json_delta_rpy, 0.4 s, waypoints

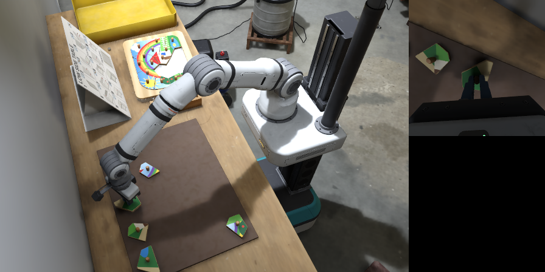R 706 173 913, 0 0 -100, 51 -86 0, 11. Base. Camera 652 827 2078, -20 -56 -80, -94 34 -1

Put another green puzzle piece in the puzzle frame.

{"arm": {"position": {"x": -15.8, "y": -24.4, "z": 68.3}, "rotation": {"roll": 0.0, "pitch": -0.1, "yaw": -9.0}, "grip": 0.00}}
